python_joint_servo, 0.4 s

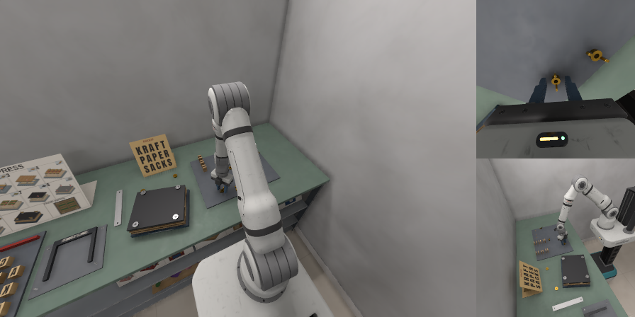R joints 5 42 119 14 25 -146, 489 -12 890, -9 11 -99, -78 -62 0, 37. Torso joints 611. Base. Camera -2 116 1644, 64 -29 -71, -42 -91 0
arm.servo_j([0.081, 0.741, 2.082, 0.250, 0.428, -2.554])
arm.gripper.move(0.037)
torso.move(0.611)
base.move(0.000, 0.000, 0.000)

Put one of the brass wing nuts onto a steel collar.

arm.servo_j([0.080, 0.753, 2.079, 0.256, 0.420, -2.557])
arm.gripper.move(0.009)
